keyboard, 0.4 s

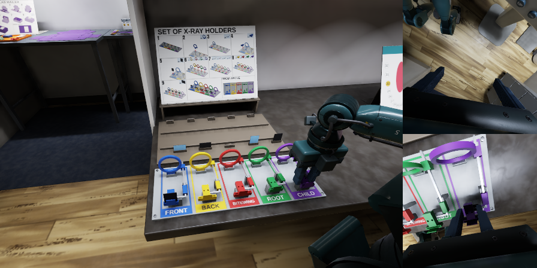R 277 410 344, -1 100 1, 99 0 15, 30. L -455 220 -47, 0 100 0, -87 0 -49, 110. Base. Head -29 37. Camera 462, 0 60 80, 100 0 0

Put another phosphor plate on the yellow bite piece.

R> a8 r19 w4 e2
